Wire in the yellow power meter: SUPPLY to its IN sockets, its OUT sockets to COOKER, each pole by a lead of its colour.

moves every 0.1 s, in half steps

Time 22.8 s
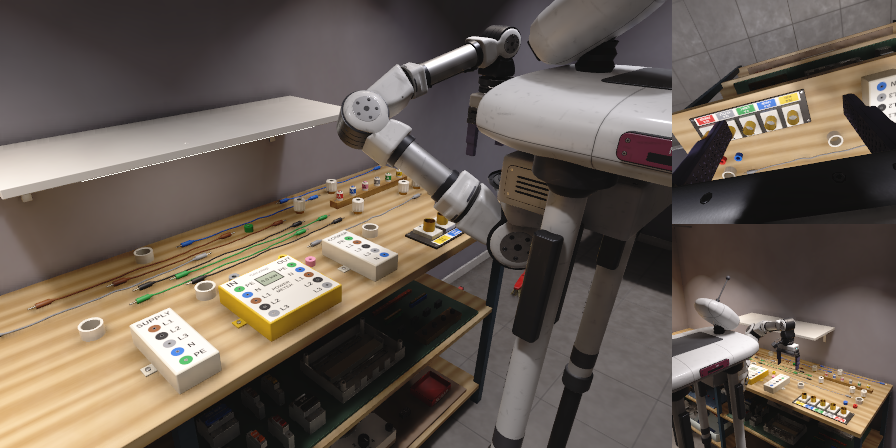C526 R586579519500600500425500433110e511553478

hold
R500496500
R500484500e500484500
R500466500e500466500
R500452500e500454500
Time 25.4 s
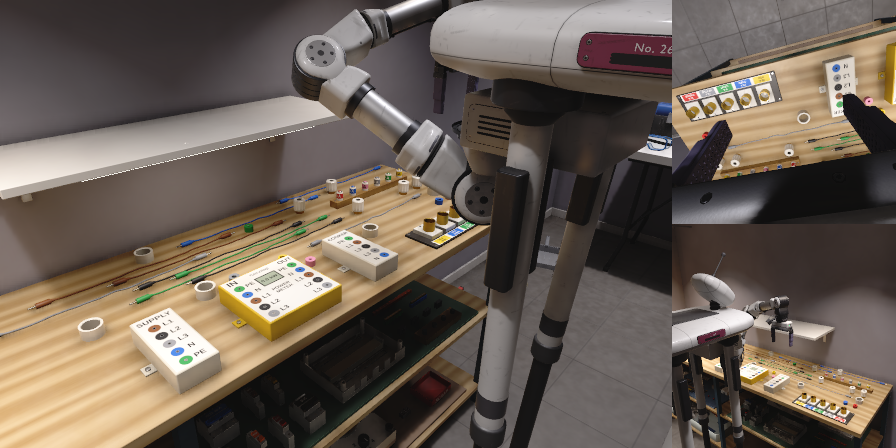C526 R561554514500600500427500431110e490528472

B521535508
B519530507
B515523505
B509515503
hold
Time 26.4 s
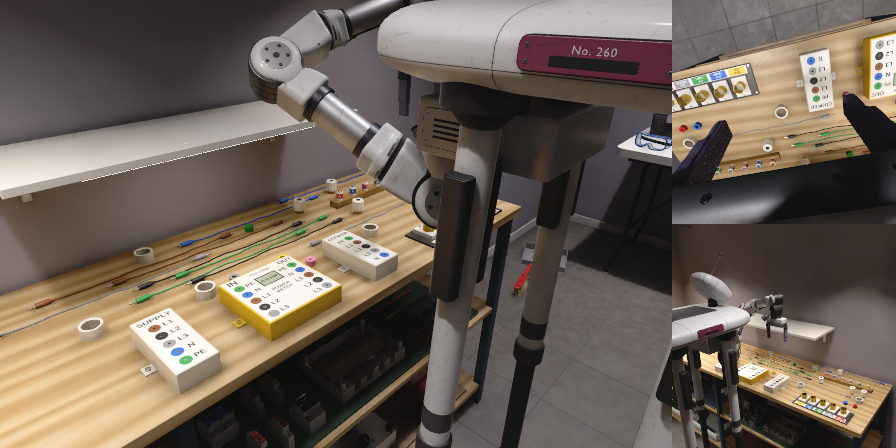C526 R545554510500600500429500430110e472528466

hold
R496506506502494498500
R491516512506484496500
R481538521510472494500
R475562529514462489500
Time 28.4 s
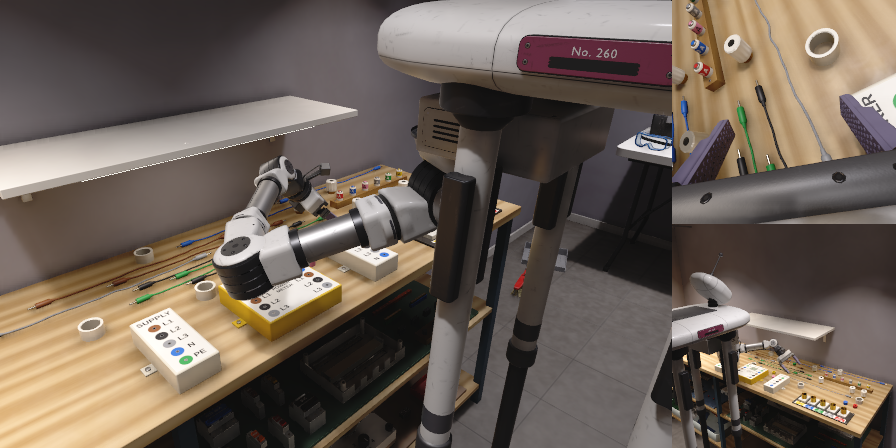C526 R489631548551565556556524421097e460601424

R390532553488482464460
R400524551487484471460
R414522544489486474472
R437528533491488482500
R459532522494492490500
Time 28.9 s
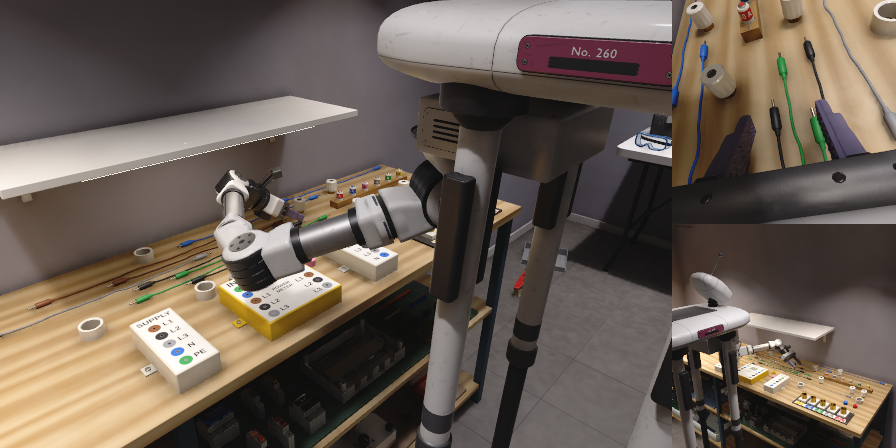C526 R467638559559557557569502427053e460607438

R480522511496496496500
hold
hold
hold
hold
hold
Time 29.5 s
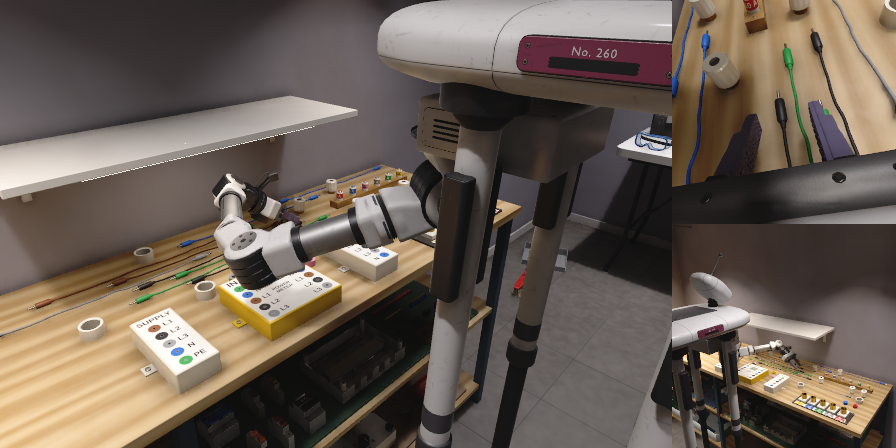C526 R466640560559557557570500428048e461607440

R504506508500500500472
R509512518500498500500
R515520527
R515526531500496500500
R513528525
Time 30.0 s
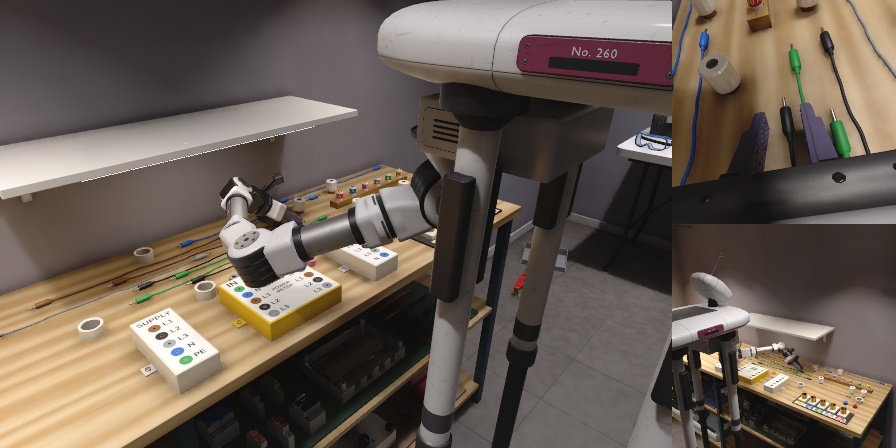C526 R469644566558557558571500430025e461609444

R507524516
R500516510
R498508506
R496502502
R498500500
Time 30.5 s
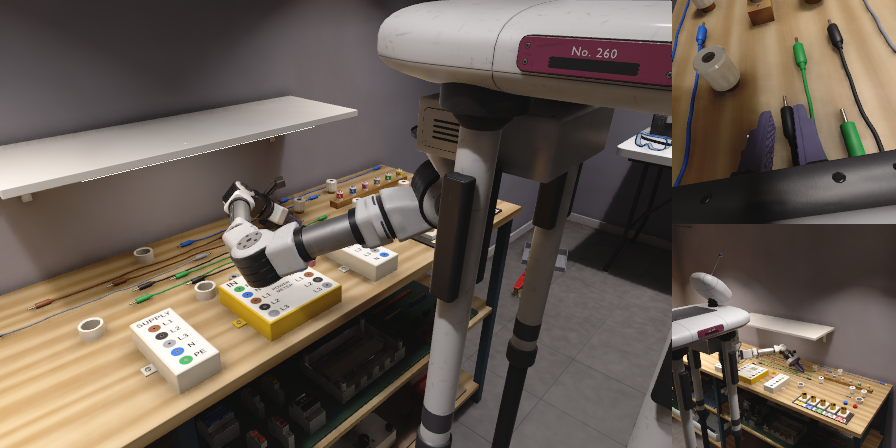C526 R469647567558557559571500430020e462610447

hold
hold
hold
R500502500
R500504500
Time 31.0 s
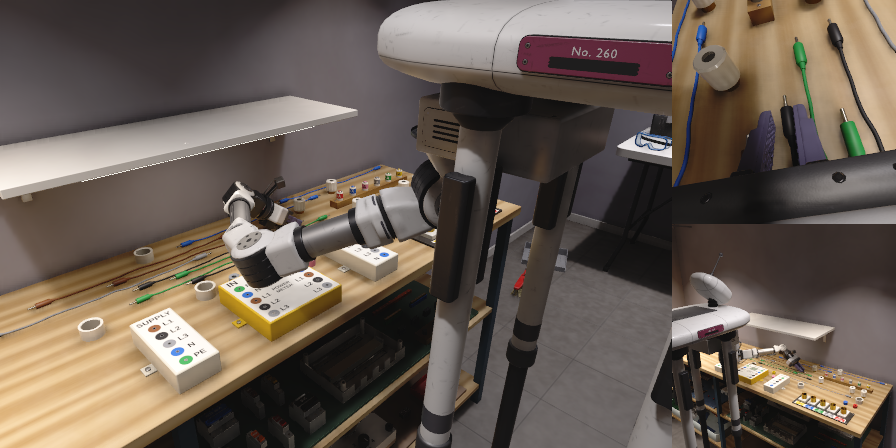C526 R469647567558557559571500430020e462611447

R500506500
R500508500
R500500500
hold
hold
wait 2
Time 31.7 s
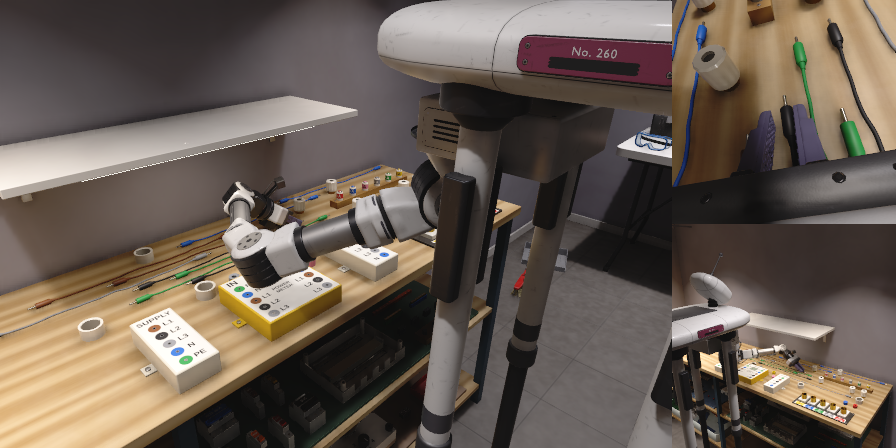C526 R469647567558557559571500430020e462611447

hold
R500500500500500500480
hold
hold
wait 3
R504490494498500500500
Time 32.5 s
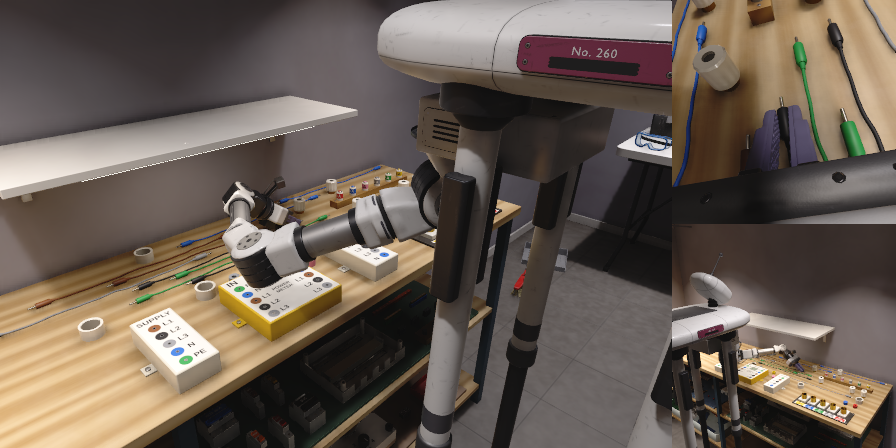C526 R469647567558557559571500430011e462611447

R509472482498498502500
R516458455498496504500
R529460425496496504500
R531470400490496508500
R529482387487496515500
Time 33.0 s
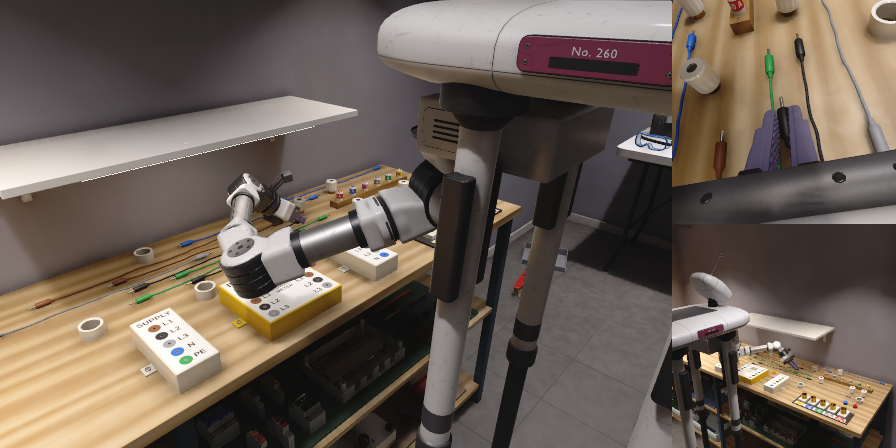C526 R474639553553562558574501432011e461606430

R521494381481496521500
R509506383473498527500
R495508390468498534500
R483504397462496536500
R472492405460494536500
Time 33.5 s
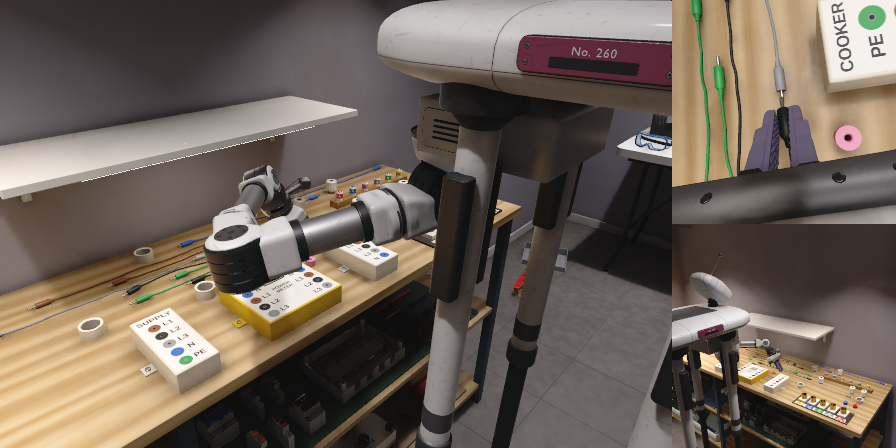C526 R475639523531586542576504435011e461586408

R462478418456490536500
R455464426456486534500
R451454430455482530500
R449450426455476528500
R450450420457472526500
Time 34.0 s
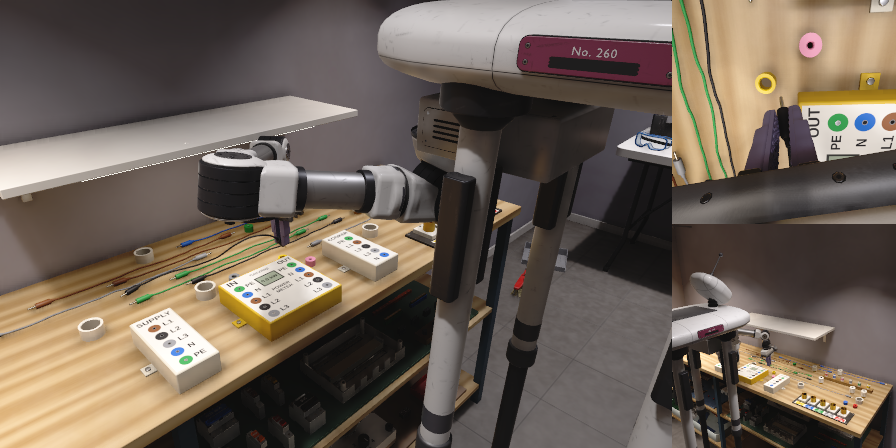C526 R464630503500600506583503445011e461557410

R458456416457470524500e515428513
R466466409455470522500e508462510
R482480409453472520500e503472518
R500496408451478520500e501470530
R518506403453484516500
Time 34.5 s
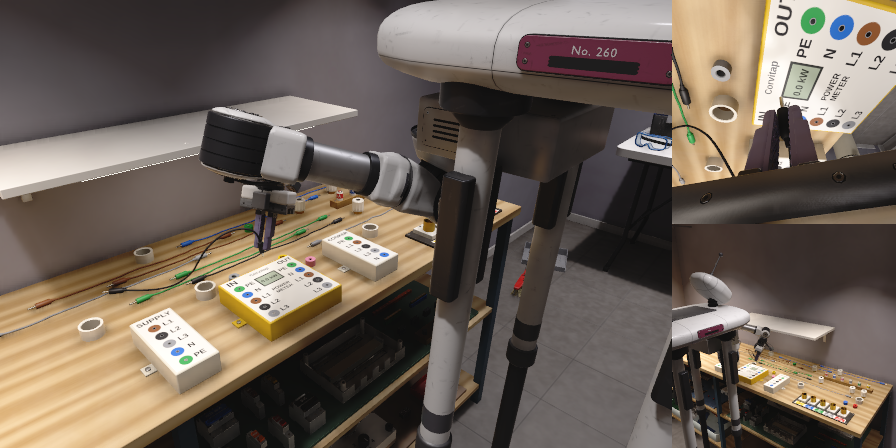C526 R457623481485594468594503465011e464544413

R531512396462486510500
R531514396476488503500
R522516405488492499500
R510516423496494496500
R498516446
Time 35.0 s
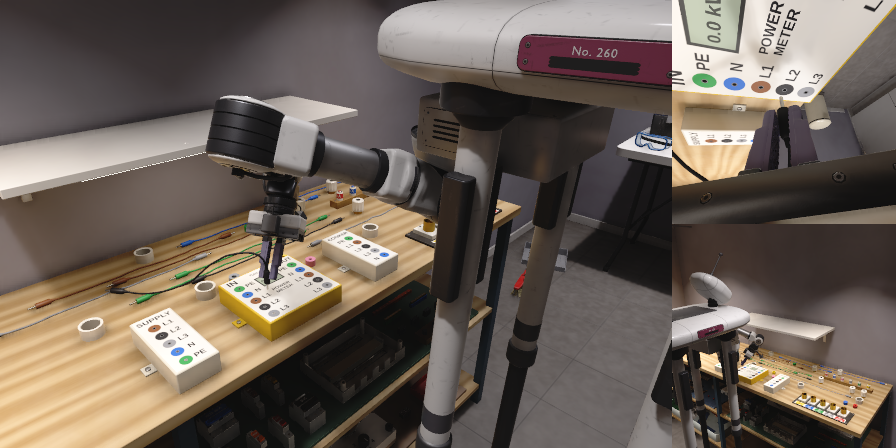C526 R463626456484582445597501474011e469540405

R495514468500498498500
R495508486
hold
hold
hold
R500502500
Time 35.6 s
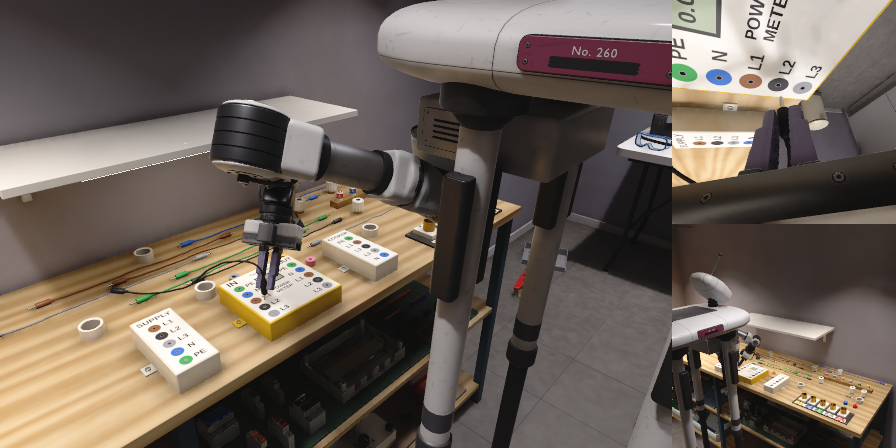C526 R462628450486582444597500476011e470540401

R498506500
R496510500
R498510500
R500510500
R500508500
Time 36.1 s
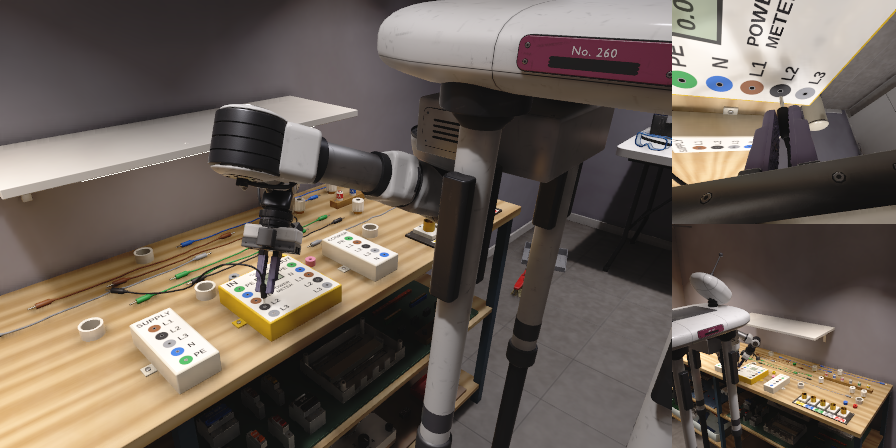C526 R462631450486582444597500476011e469542401

R500508500
R500510500
R500510500
R500510500
R500510500
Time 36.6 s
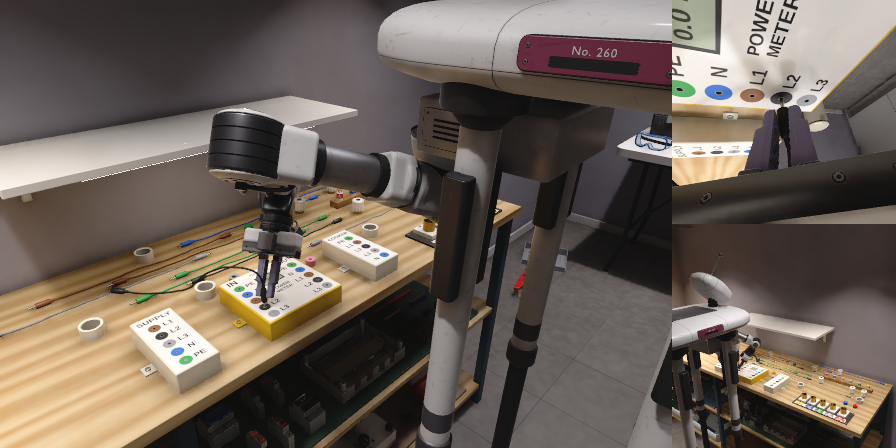C526 R462633449486582444597500476011e469543402

R500510500
R500510500
R500510500
R500510500
hold
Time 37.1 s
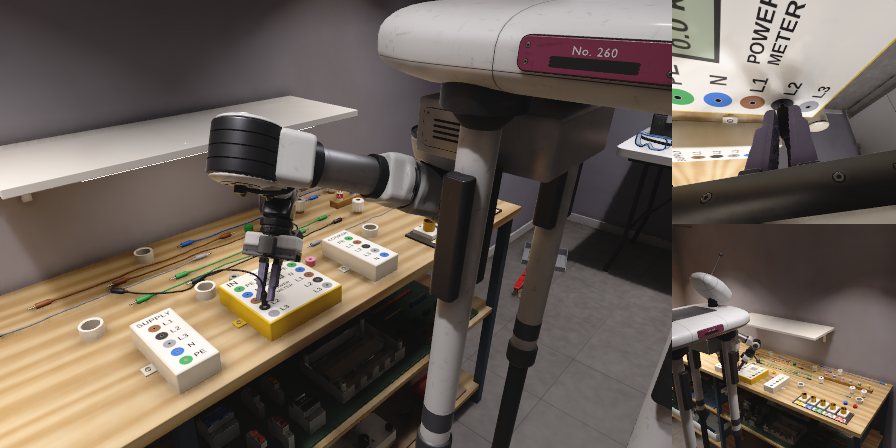C526 R462635449486582444597500476011e468545402

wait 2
R500506500
R500510500
R500514500
R500518500
R500518500
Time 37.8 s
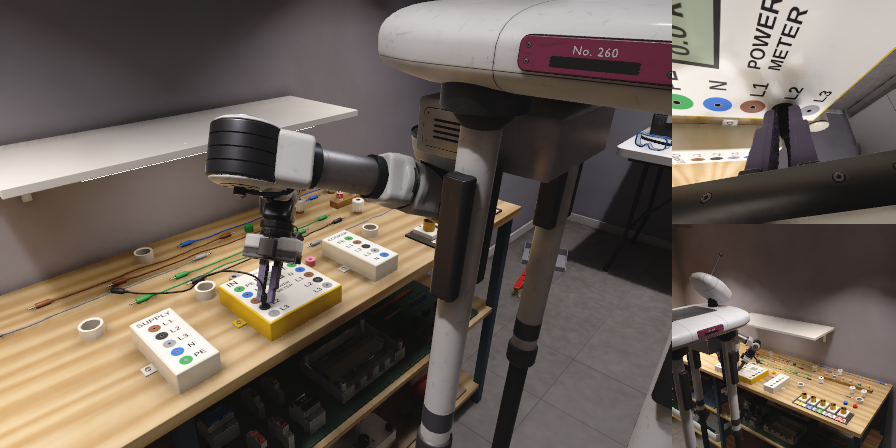C526 R462636449486581444597500476011e467546403

R500518500
R500524500
R500528500
R498502500502500498500
hold
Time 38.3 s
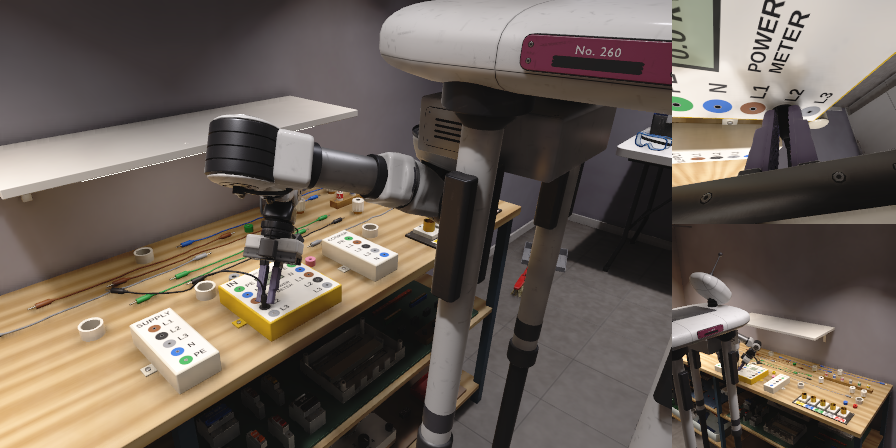C526 R462637449485580442597501476011e467546404

hold
hold
hold
R500502502
R500500502502500500500
hold
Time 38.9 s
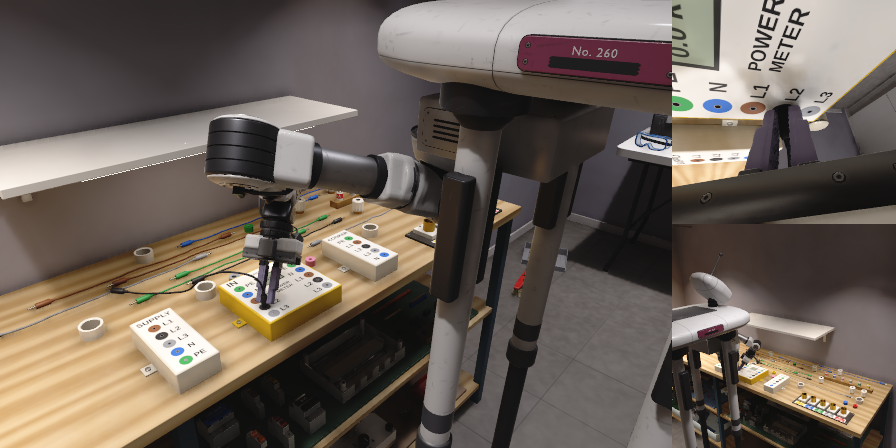C526 R462637449486581443597500476011e467546403

R500498502
hold
hold
R500498502502500500510
R500498502502500500509
hold
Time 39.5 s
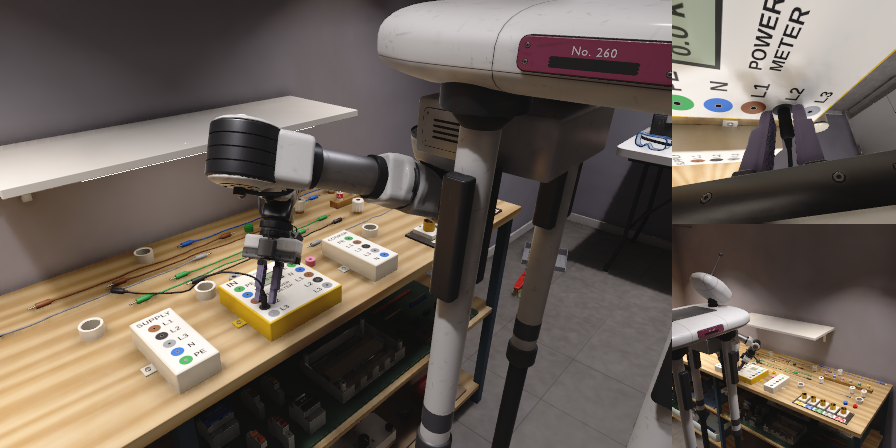C526 R462636450486582444597500476021e467545403

hold
hold
hold
R502496502
R505478514
R503466526500500502500
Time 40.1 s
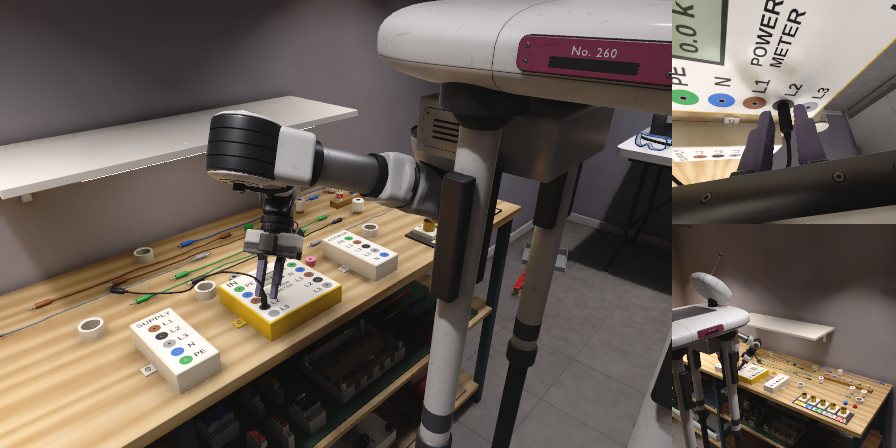C526 R462633452486582445597500476020e468544403

R496468536502498506500
R482478543507494514500
R454488552515490527500
R431496559524486537500
R413500562532482543500
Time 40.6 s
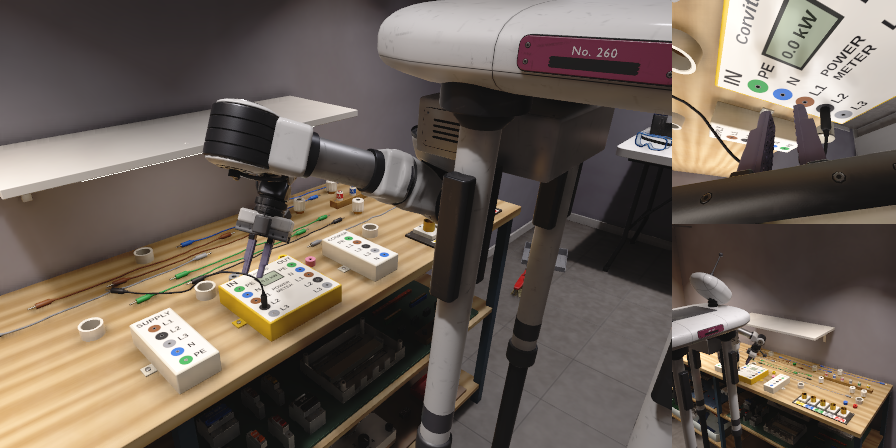C526 R452629465472584454596524486020e466542409

R401502563538478546500e492518498
R397504557544476546500
R394504551546474544500
R392502543550472542500
R392502537554470540500
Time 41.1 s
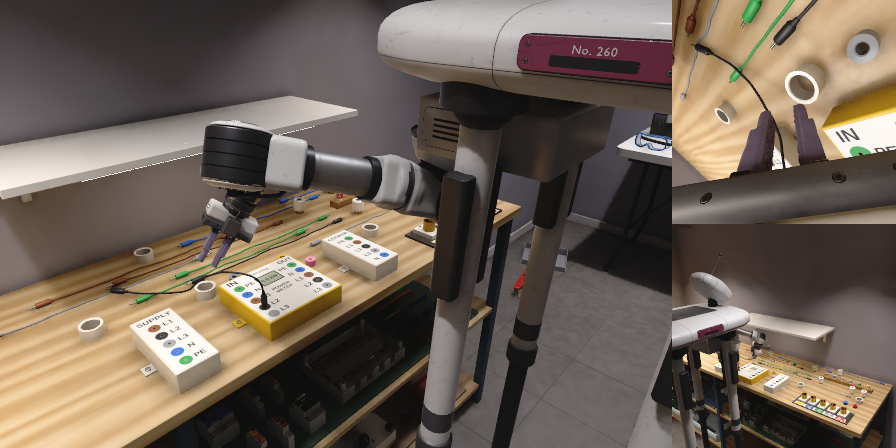C526 R427630478449583476581555521020e464548408

R389500527558468537500
R389500519560466535528
R390500511564464531500
R394500505567460527500
R400502497571458525500
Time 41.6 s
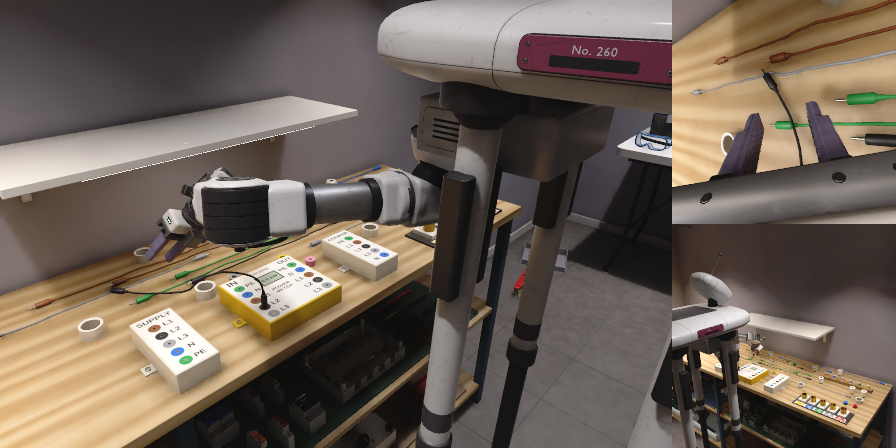C526 R395629482429570500544545578048e464565399

R410508492571458523500
R431518487567462517500
R451526484559470513500
R473536487544480508500
R488540493526488505500
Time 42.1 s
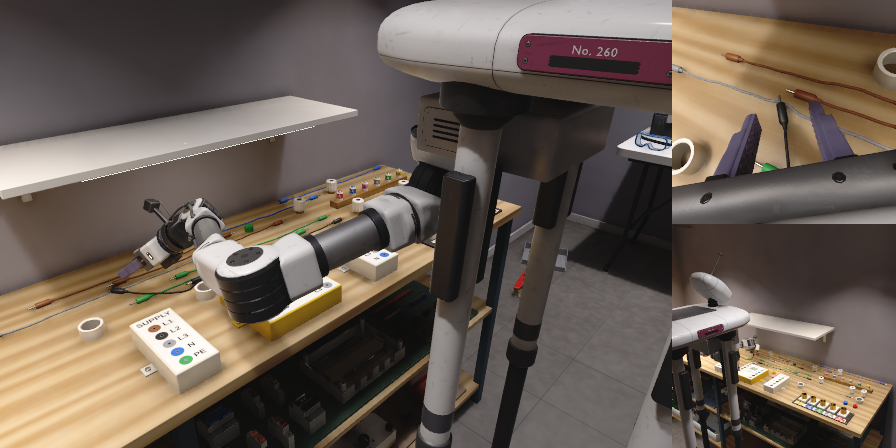C526 R381636479420558512516502599048e469589392

R496526496512494503500
hold
R500500500500500500500
hold
hold
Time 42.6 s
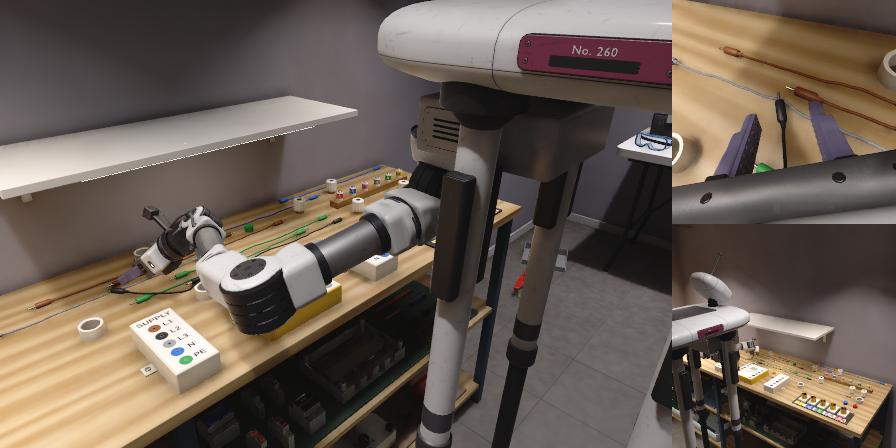C526 R381638479419557512514499599048e470594392

R490508498498500500472
R480514497
R470524495e493502512
R466528494
R474528493
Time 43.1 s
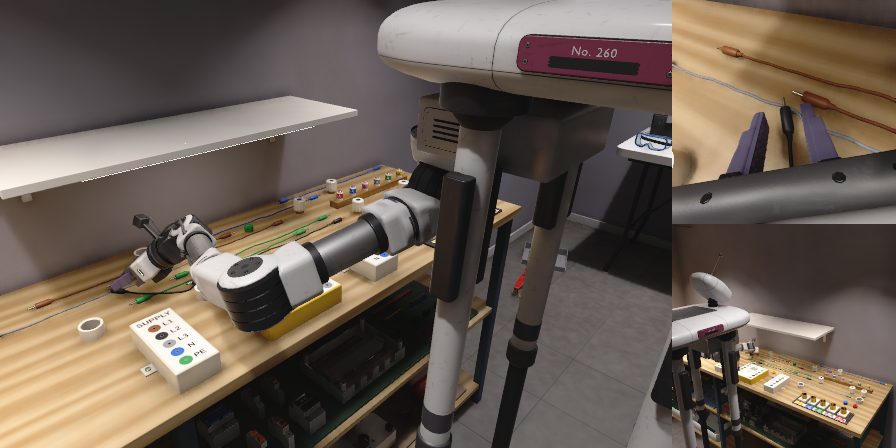C526 R374643477419557511514500599026e469595394

R486524495
R494520492
R496514490
R498510492
R500510496
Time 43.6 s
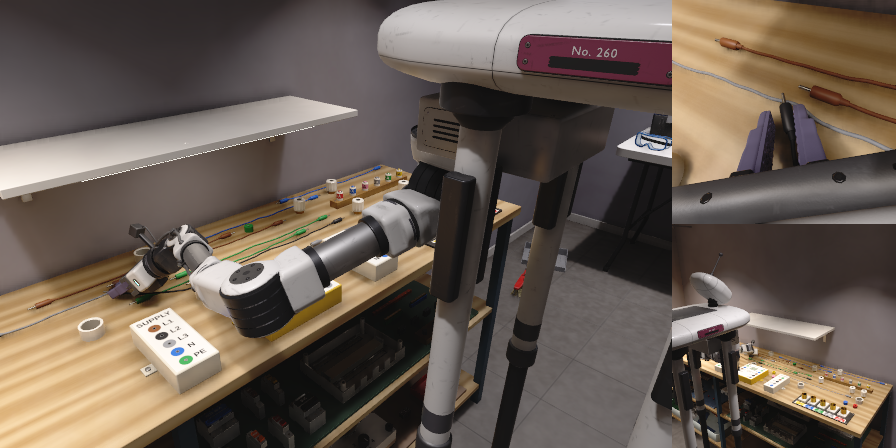C526 R373647476419557512514500599020e470597395

hold
hold
R500502500
hold
R500502500498500500480
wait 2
